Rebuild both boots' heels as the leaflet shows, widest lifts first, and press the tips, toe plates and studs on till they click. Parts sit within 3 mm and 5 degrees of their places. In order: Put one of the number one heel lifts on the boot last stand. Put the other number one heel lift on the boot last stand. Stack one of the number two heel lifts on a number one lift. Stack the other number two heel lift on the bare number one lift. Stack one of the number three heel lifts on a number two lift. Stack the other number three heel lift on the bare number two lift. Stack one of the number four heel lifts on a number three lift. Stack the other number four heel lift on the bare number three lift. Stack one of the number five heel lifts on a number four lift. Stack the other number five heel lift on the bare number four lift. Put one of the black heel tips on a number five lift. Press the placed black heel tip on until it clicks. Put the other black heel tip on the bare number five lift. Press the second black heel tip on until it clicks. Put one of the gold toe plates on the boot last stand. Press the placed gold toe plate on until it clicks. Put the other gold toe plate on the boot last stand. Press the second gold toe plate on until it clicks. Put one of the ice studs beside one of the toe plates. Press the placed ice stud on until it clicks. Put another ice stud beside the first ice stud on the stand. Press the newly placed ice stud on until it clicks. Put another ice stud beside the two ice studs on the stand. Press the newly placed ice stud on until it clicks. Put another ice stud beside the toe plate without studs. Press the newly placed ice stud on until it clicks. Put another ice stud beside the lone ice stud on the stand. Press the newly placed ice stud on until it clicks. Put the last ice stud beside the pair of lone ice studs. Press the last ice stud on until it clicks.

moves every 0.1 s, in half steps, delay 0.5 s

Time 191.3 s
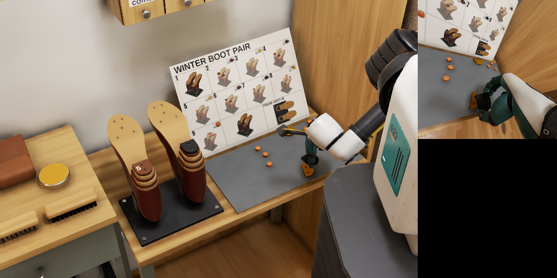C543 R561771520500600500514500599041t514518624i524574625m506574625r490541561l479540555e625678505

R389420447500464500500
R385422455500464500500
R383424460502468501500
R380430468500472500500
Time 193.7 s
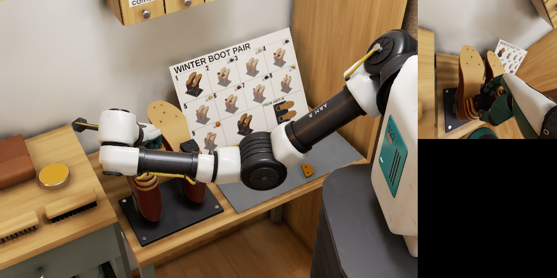C543 R450730482500600500526500597041t514518624i524574625m506574625r490541561l479540555e521699445

hold
R504494498
R507494498
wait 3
R501500498
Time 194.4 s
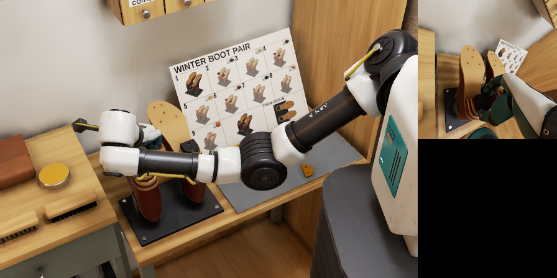C543 R450731482500600500526500597041t514518624i524574625m506574625r490541561l479540555e521699445

R501504498
R501504498
R501504498
R502506497
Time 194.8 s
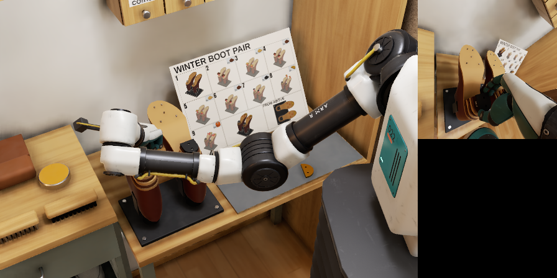C543 R451730482500600500526500597041t514518624i524574625m506574625r490541561l479540555e522699445

R502506497
R502504497
hold
hold
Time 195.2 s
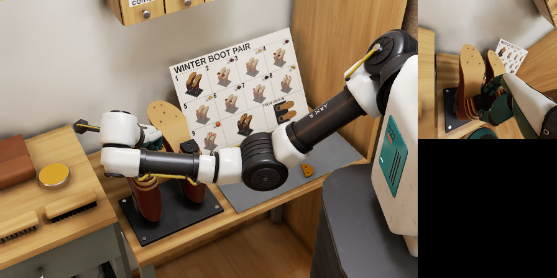C543 R450732482500600500526500597041t514518624i524574625m506574625r490541561l479540555e522699445

Rt500504500i499498500
Rt500501500i500499500m500499500
Rt500499500i500501500m500501500
Rt500497500i500503500m500503500
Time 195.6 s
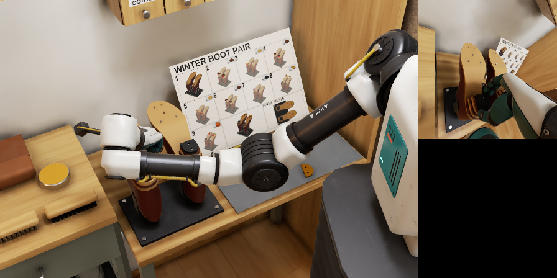C543 R450733482500600500526500597041t514518624i524574625m506574625r490541561l479540555e522699445

Rm500503500
hold
Ri500502500m500502500r500500502l500500501
R504488498t501500500l500500502
R504478498
R502478497r500500502l500500502
Rr500500502
R502494497l500500502
Rt500506500i500494500m500494500r500499502l500499502
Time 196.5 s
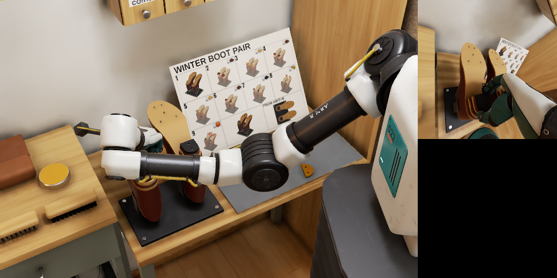C543 R450733482500600500526500597048t514515624i524578625m506578625r490541562l479540556e522699445

Rt500512500i500488500m500488500
Rt500512500i500488500
Rt500511500i500488500m500488500
Rt500508500i500495500m500495500
